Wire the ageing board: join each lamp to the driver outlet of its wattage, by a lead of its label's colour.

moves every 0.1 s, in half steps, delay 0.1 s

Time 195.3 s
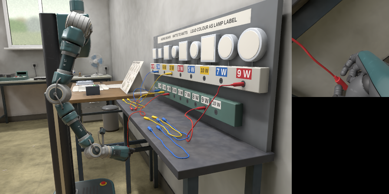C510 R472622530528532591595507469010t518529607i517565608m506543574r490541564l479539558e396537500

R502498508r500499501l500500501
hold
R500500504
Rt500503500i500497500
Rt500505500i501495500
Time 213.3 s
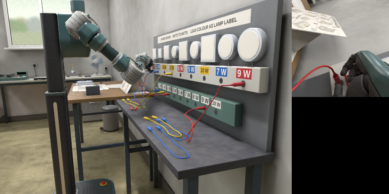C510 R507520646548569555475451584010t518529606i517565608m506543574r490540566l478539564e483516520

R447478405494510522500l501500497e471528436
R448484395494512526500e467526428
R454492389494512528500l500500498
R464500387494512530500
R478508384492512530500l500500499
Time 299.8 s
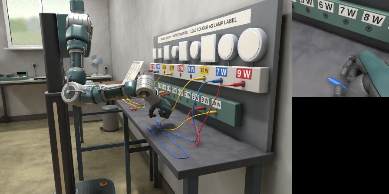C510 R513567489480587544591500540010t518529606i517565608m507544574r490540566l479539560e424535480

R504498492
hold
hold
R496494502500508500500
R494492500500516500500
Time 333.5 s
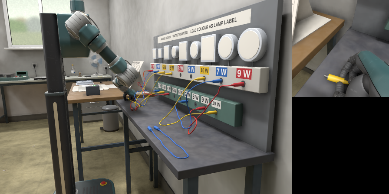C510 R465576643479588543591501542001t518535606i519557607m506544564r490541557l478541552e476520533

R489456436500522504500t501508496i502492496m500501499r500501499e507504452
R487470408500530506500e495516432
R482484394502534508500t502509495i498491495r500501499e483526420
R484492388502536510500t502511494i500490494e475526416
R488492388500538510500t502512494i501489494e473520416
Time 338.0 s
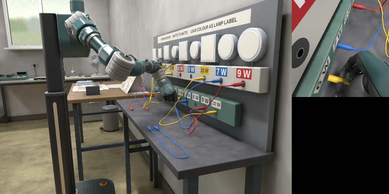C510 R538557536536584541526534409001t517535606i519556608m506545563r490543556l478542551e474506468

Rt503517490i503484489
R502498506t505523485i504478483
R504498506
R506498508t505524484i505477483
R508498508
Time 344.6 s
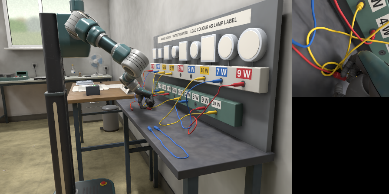C510 R501574562513594469593498536004t518533606i519559603m506543574r490540566l479539559e488504490

Rt500503500
Rt500503500
hold
Rt500503500i499500505
hold
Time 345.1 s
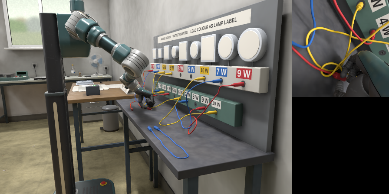C510 R501574562513594469593498536000t518537607i519558603m506543574r490540566l479539559e489504490

Rt500502500i499505505
Rt500503500
Rt500504500
Ri499505505
Rt500504499
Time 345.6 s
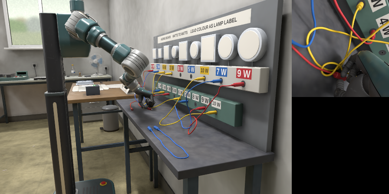C510 R501574562513594469593499536000t518541607i519560602m506544574r490540566l479539559e488504490

Rt500504500
Rt500504500i499505506
Rt500499500i499505505
Rt500501498i499501504m500500499r500500499l500500499
Rt501503497i500498504m500500497r500500497l500500497
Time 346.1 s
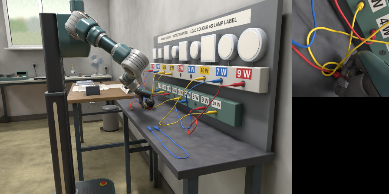C510 R501574562513594469593499536000t518546606i519561602m506544574r490540566l479539559e488504490

Rt501506496i500496503l501500497
Ri500497503m500500497r500500497
Rm500500497r500500497l501501498
Rm500500497l500500498
Rm500500497r500500497l500500498
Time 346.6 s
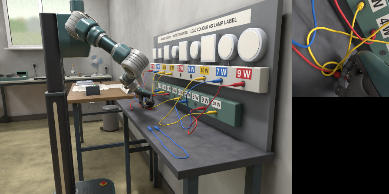C510 R501574562513594469593499536000t518546605i519559602m506544569r490540561l479540556e488504490

Rm500500497r500500497l500500498
Rm500500497l500501498
hold
Rm500501497r500501498l500501498
hold
hold
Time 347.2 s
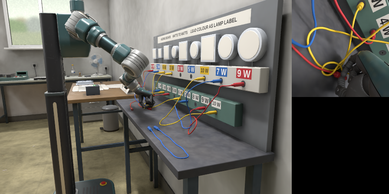C510 R501574562513594469593499536000t518546605i519559602m506544564r490540558l479541552e488504490

R498500502500500500500r499501499l500501499
hold
Rt501505497i500498502r499502499
Rt501503499i500500502
Rt500502499i499501502m500500502r500500502l501499502
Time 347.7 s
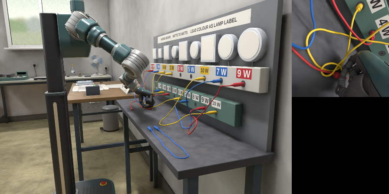C510 R501574562514594470593498536000t518547605i519559604m506545563r490542556l478542551e488504490

R498500502500500500500m500499503r500499503l501499503
Rm500499504r500499503l501499503
R498500500i500500502r500500502
Rt501503498i500499501
R498500502t501504498m500501499
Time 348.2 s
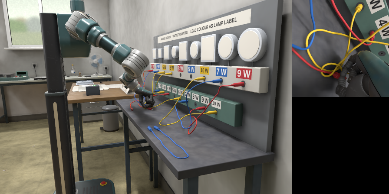C510 R501574562514594470593498536000t517547605i519559605m506544567r490542559l479541554e488504490

R498500502i500498501r500500499l500500499
Rt501505497i500497500m500501498r500501498
Rt501502499i500500501m500500499
Ri500500501m500500501r499500500
R494508498498500502500t500499500m500499502r500499501l501500501
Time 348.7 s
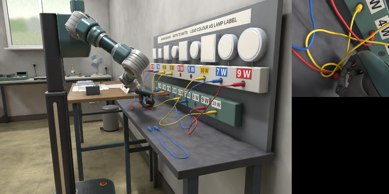C510 R501574563514594470593498536000t518548605i519559605m506545565r490542558l478541553e488504490

R492520492496500504500t500492501i500503501m500499505r500498503l500500503
R490522490t500484501i499505502m500498505r500499503l500500504
Rt500484502i499506504m500498504r500498504
Ri498507506m500499503r500498503
Rt500495500i498507508m500500502r500499503l500500501
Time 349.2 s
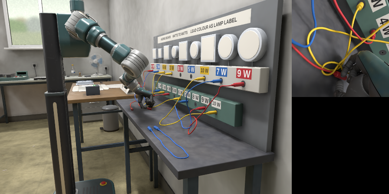C510 R500574562513594469593499536002t518534606i519560602m506542571r490540562l478541557e488504490

Ri498508508
R494516496i498508509m500501501l500499501
R494512494i498508509m500501501r500501501
R494508494i498509509m500501501r500501501
R496492494i498509509m500501501r500501501l501500501
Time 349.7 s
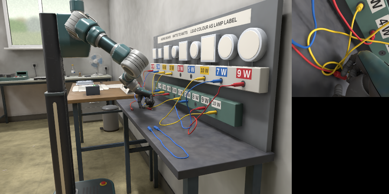C510 R500574562513594470593499536009t518529606i518563605m506543573r490539565l478540558e488504490

R498470494i498509508
R498454496l501499501e512478496
R498444500i500498498
R496458502498500500500i501494495
Ri502494495
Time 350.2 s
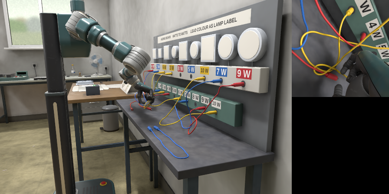C510 R500565561512594468593500536014t518529606i516571613m506544574r490540566l479539559e490500488

Ri501496497
hold
Ri500499499
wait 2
R498498504
hold
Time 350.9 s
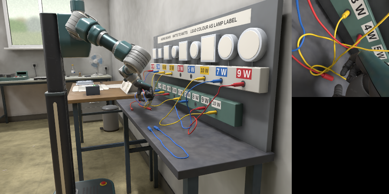C510 R500563561512594468593500536010t518529606i518564608m506544574r490540566l479539559e491500489

R498500502
hold
hold
R498518502500496500500
R498536506500492500500
R498542506500492500500
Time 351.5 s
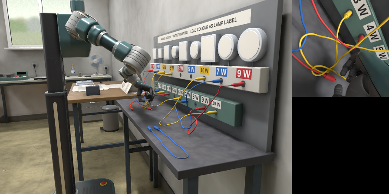C510 R500566562512594468593501538010t518529606i518565608m506544574r490540566l479539559e490500489

R500536504500494500500
R498530500500496500500e498504500
R498522498
R498516498
R492514496
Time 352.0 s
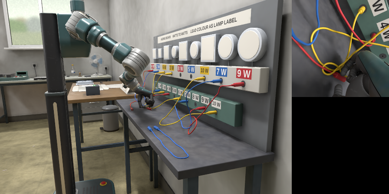C510 R500573562514594469591500541010t518529606i518564607m506544574r490540566l479539559e489502489

R486516494
R484518492i500501503
R482522492
R480524492t500503500
Rt500505500i500498503
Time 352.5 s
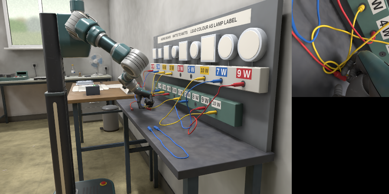C510 R499574561515594470591498541010t518529606i518564604m506544574r490540566l479539559e488503488

R486524496496498504500
R492522498i499502504
R494522498t500502500i499505505
Ri499505505
R494520496t500502500
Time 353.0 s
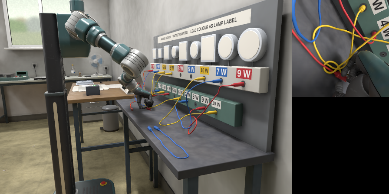C510 R499574561515594470591498541004t518534607i519562602m506544574r490540566l479539559e488503488

Rt500502500i499505506
Rt500502500
Rt500502500
hold
Ri499505506
Rt500501500
hold
Rt500501500
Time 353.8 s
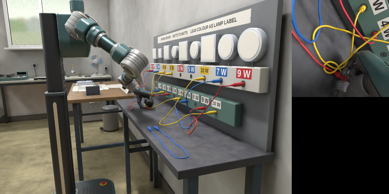C510 R499574562515594470591498542001t518538607i518563602m506544574r490540566l479539559e488503488

R492512496
R492504496
R494502494t500501500i499504505
Rt500498499i499502503
Rt500501497i500499501m500500498r500500498l500500498
Rt500504496i500496500m500500497r500500497
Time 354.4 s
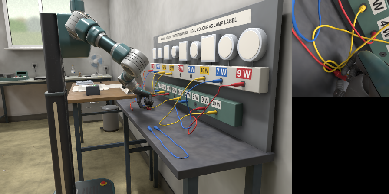C510 R498574561515594470591499542001t518539607i518565605m506544574r490540566l479539559e488503488

Rm500500497r500500497l501500497
Rt500504498i500496500m500500497r500500497l501501497
R494504500t501505498i501496500m500500497r500500497
R494502500i501496500m500500497r500500497l500500498
R494500500t501504499i501496500m500500497r500500497l500500498
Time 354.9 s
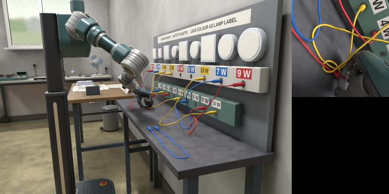C510 R499574561514594469591500542000t518544602i519561604m507544569r490540561l479540555e488503488

Rt500504499i500495499m500500497l500500498
R496500502t500504499i500495499m500500497r500501497l500501498
Rt500504499m500500497l500501498
Rt499495504i499502503m500500506r500500505l500499505
Rt499490504i499502503l500499505
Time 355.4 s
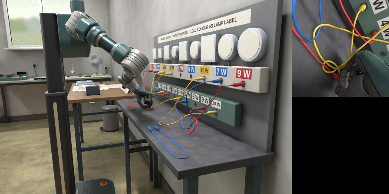C510 R498574561514594469591500542000t518546602i519558605m507544565r490541557l478541552e488503488

Rt499483504i498508504
Ri499509503r500500502l500500502
Ri498510503m500500502r500500502
Rt500497500m500500502r500500502l500500502
R498500500m500500502r500500502l501500502
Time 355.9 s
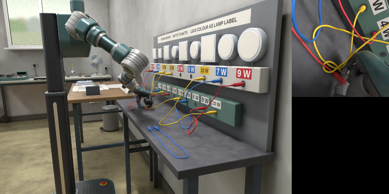C510 R498574561514594469591500542010t517530607i517566608m507544572r490540564l478539558e488503488

R498496500i500501501
R498492502i500499501
R498488502i500498500
R498472502i500497499e510484498
R500454502
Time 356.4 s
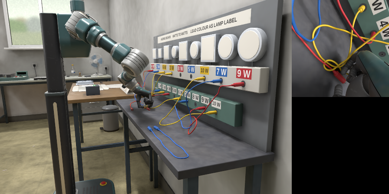C510 R498572561514594469591501542012t517529606i517568609m507544574r490540566l479539560e488503488

R500444502i500498499
R498446500
R496464500
R498484500
hold
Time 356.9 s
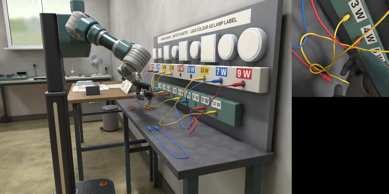C510 R498561561514594469591500542011t517529606i517565608m507544574r490540566l479539560e491498487

hold
R504520498
R510538496e496504496
R514550492e494506494
R516548494e492508494
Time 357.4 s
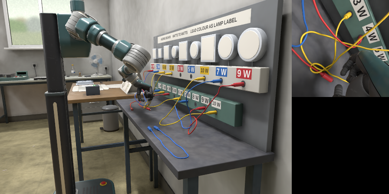C510 R499564560514594468591501542011t517529606i517565608m507544574r490540566l479539560e490499486

R510542494e492510496
R504532498
R496524498
R490518498
R484512496
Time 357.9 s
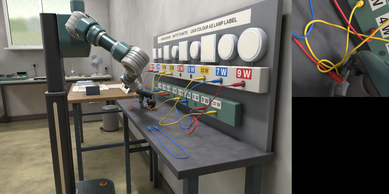C510 R502574559514594468591501542010t517529606i517565608m507544574r490540566l479539560e488501486

R480506494
R476502492
R474500492i500498499
R480486496
R490472504
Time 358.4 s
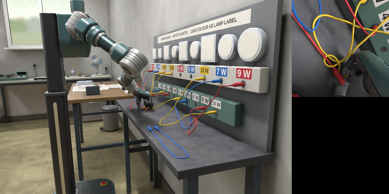C510 R497576557514594469591500541011t517529606i517566608m507544574r490540566l479539560e487503485

R498468510500508500500e510490510
R502474512500516500500i500498500
R502478512500520500500i500500501
R502478512500520500500i500501500
R502480510498518500500i500501500
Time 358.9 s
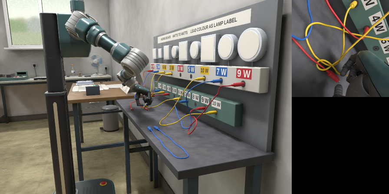C510 R497569559511594468594500533010t517529606i518564608m507544574r490540566l479539560e488503487

R500482510498516500500
R500484508500514500500
R500484508500514500500
R500488508500512500500
R500490506500508500500
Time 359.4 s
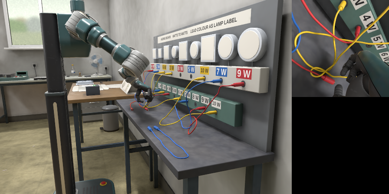C510 R498564561506594466598501518010t517529606i518565608m507544574r490540566l479539560e489504492

R498494504
R498498502500502498500
R498500502
hold
R498500500500498500500
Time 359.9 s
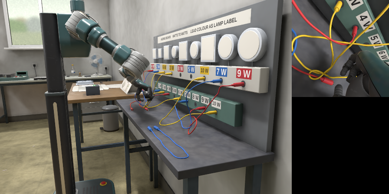C510 R498563561505594466599500514010t517529606i518565608m507544574r490540566l479539560e489505494

R502510486500492500500
R506522470500486500500
R509532460500482500500e495480450
R509534458500480500500
R507532466500484500500
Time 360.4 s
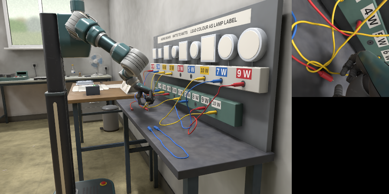C510 R500568555508594467597500525010t517529606i518565608m507544574r490540566l479539560e488503487

R504528478500488500500
R502526490
R500524496
R498516508
R498508516
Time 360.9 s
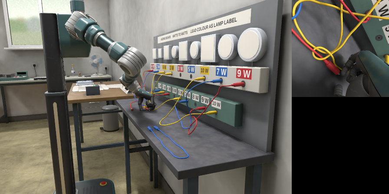C510 R501576550510594467595501532010t517529606i518565608m507544574r490540566l479539560e485502480

R496502522
R494500522
R490500524e506504524
R488500524
R488500524
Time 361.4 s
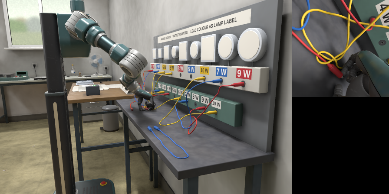C510 R500576556510594468595500532010t517529606i517565608m507544574r490540566l479539560e486504485

R488500524i500499500
R488500524
R488502522
R492502512
hold
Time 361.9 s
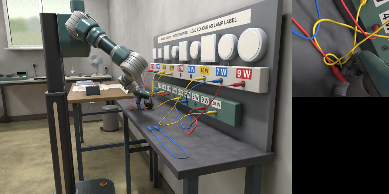C510 R498576561510594468595500531010t517529606i518565608m507544574r490540566l479539560e487506491

hold
R498500502t500503500i500497500
R500500504t500505500i500495500
R502502506
R502502506i500495500
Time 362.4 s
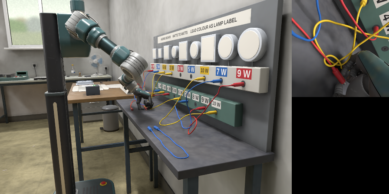C510 R498576562510594468595500531006t517532607i518562608m507544574r490540566l479539560e487506491

Ri500495500
Rt500501500
Rt500500499i500498499
R496502502t501505497i501494497m500500498r500500498l500500498
Rt501509495i502491495m500500497r500500497
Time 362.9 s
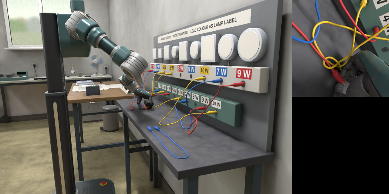C510 R499576562511594468595500531003t517533607i518559608m507544574r490540566l479539560e487506492

R498500502i502491496m500500497l501500497
R498500502m500500497r500500497
Ri501491496m500500497r500500497l501500497
R498500500t501508496i501491496m500500497r500500497
R500496488m500500497r500500497l500500498
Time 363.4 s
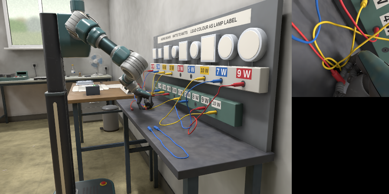C510 R499576562510594468595500532001t517535606i518558607m507544569r490540561l479539555e487506492

R502492470t501509496m500500497r500500497l500500498
R503492454t501508496i502492496m500500497l500500498e499478456
R503496444t501505498i501495498m500500497r500501498l500501498
R503498440t501504498i501496498m500501498
R503500442
